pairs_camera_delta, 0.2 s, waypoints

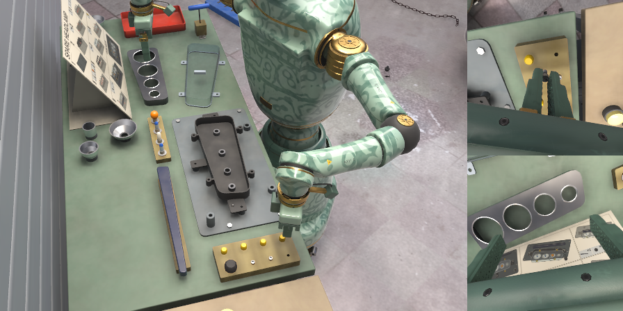R -270 -347 1594, 0 69 72, 6 72 -69, 110. L 127 175 1194, -1 70 72, -15 71 -69, 9. Base. Camera 1083, 0 -69 -72

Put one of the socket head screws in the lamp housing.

R: position x=+0 y=+0 z=+0 | L: position x=-21 y=-52 z=+27 rotation rx=+0.3 ry=+0.2 rz=-0.1 grip=-8 | base forward=+0 left=+0 turn_left=+0.0
